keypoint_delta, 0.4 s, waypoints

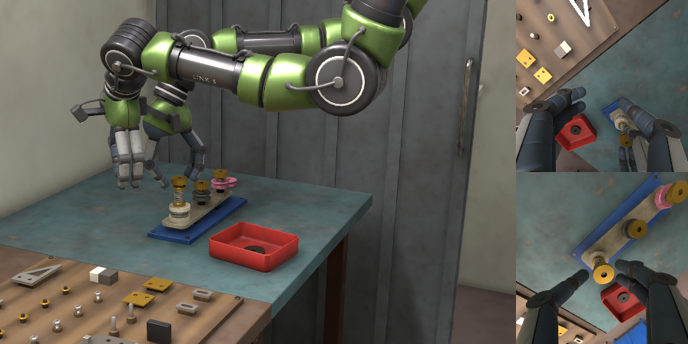R -141 445 1379, 15 98 9, 85 -18 50, 37, tips 0 -27 145, 12 26 146, -12 27 147. L -221 407 1266, 0 100 0, -41 0 91, 46, tips 0 32 146, 12 -31 146, -12 -31 147. Base. Camera 560, 1 30 95, 100 -2 0

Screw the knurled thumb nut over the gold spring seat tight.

R501501498500501499494500509t500499500i500500500m500501500 L500500500502500496497500504t500500500i500500500m500500500 B499501500
